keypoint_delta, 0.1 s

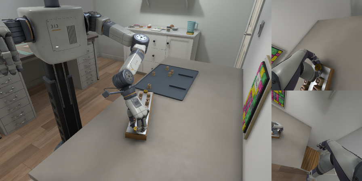R -348 172 447, 0 100 0, 73 0 -69, 96, tips 15 -12 123, 21 106 124, 4 106 125, -13 107 122, -28 104 102. L 4 521 567, 0 100 0, -65 0 76, 22, tips 15 -29 124, 24 -65 125, 6 -69 124, -10 -43 56, -22 -42 51. Base. Camera 1434, 0 50 86, 100 -1 0

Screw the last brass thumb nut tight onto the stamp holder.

R500500500 L500501499487500490515500511t500501500i500497500m500499500r500500500l500500500 B500500500
